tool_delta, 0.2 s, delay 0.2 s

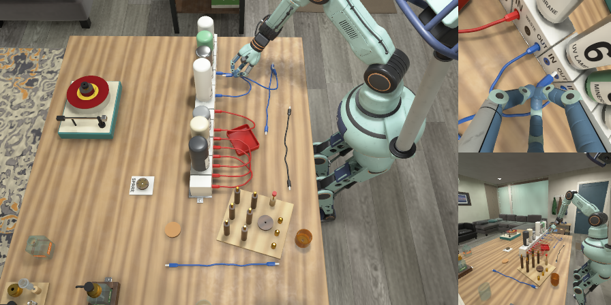R 22 1361 1175, -54 81 -22, -46 -7 88, 0, tips 0 -6 145, 3 3 141, -7 8 146. Base. Camera 1469, 0 87 50, 100 0 0

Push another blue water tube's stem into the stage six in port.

R491485554497497513500t500512493i496495497m515488488 B500500500
